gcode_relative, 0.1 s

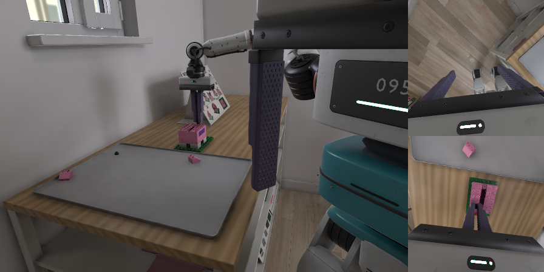R 141 -671 108, 0 0 -100, 65 -76 0, 8. L 428 104 263, 0 0 -100, 0 -100 0, 128. Base. Camera 582 201 386, -44 -83 -34, -88 48 -3

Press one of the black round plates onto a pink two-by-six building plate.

T1 G91 G1 X-4.0 Y-4.1 Z-0.8 A0.0 B0.0 C0.0 S0.0
